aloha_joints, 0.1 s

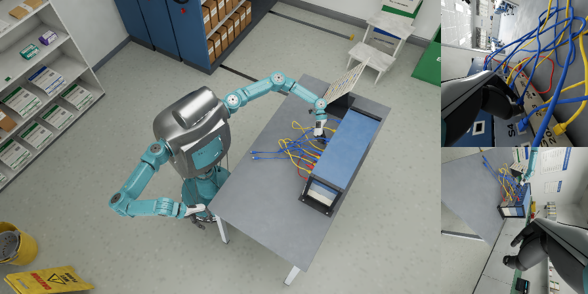R joints 100 70 -63 108 108 -64 -62, 515 -270 1190, 65 0 -76, 1 100 1, 14, tips 15 26 124, 15 68 126, 6 44 74. L joints 78 87 -89 69 150 -51 -127, 483 584 939, 54 16 -82, -35 93 -5, 2, tips 16 -35 125, 16 -59 126, 7 -45 62. Torso joints 299. Base. Camera 954 -394 2526, -45 27 -85, 62 78 -9
[1.362, 1.518, -1.548, 1.196, 2.611, -0.887, -2.219, 0.02, 0.016, -0.035, 0.125, 0.016, -0.059, 0.126, 0.007, -0.045, 0.062, 1.743, 1.220, -1.104, 1.888, 1.879, -1.123, -1.090, 0.15, 0.015, 0.026, 0.124, 0.015, 0.068, 0.126, 0.006, 0.044, 0.074, 0.299, 0.000, 0.000, 0.000]

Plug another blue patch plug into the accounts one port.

[1.363, 1.519, -1.548, 1.198, 2.609, -0.886, -2.218, 0.00, 0.017, -0.050, 0.120, 0.019, -0.043, 0.120, 0.007, -0.045, 0.062, 1.743, 1.220, -1.104, 1.888, 1.879, -1.123, -1.091, 0.15, 0.016, 0.027, 0.124, 0.015, 0.067, 0.125, 0.006, 0.044, 0.074, 0.299, 0.000, 0.000, 0.000]
